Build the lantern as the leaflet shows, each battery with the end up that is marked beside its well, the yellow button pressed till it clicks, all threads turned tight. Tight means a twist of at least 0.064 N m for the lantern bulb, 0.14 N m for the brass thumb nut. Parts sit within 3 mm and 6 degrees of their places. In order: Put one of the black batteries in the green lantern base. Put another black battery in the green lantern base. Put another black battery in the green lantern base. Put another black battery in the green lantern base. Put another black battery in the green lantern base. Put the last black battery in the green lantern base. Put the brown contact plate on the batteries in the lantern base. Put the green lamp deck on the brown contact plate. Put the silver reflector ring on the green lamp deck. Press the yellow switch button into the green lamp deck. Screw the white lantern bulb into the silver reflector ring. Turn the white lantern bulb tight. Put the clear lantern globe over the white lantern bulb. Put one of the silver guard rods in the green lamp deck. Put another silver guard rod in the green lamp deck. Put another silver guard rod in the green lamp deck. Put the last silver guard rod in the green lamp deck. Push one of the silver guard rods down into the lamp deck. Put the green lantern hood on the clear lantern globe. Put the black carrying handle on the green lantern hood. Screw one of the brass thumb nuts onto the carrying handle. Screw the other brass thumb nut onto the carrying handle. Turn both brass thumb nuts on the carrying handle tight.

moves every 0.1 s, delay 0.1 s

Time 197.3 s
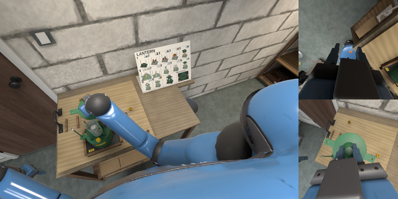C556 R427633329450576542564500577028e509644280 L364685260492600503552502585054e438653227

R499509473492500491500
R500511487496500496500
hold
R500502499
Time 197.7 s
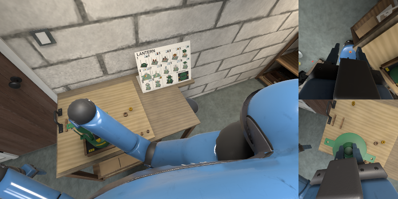C556 R427636316461586533564500577028e503641278 L364686260492600503552501585054e438653227

R500500500
hold
R500501500
R500506500
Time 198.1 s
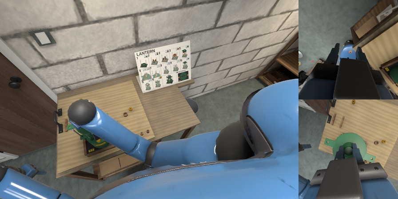C556 R427637316461586532564500577028e503642278 L364685260492600503552502585054e438653227

R500509500
R501507500
R500506500
R500510500
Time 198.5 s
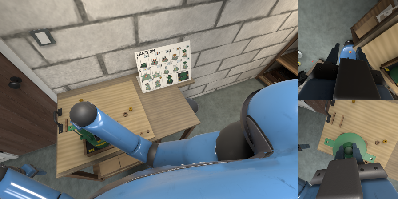C556 R427640316461587532564500577028e505643277 L364685260492600503552502585054e438653227

R500513499
R500513500
R501510500
R501505500
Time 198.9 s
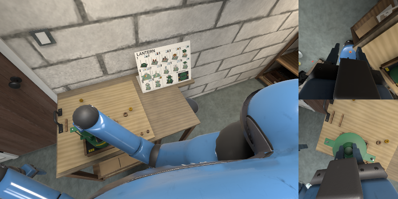C556 R426646316462587532564500577028e509644276 L364685260492600503553502585054e438653227

hold
hold
R500500500500500500514 L500500500500500500478
hold
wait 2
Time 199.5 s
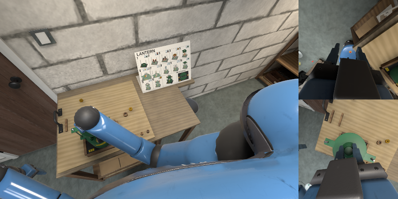C556 R427646316461586532564500577032e509644276 L364685260492600503552502585054e438653227

hold
hold
R500497500 L500499504501501501500
R500489500 L498496516504503503500
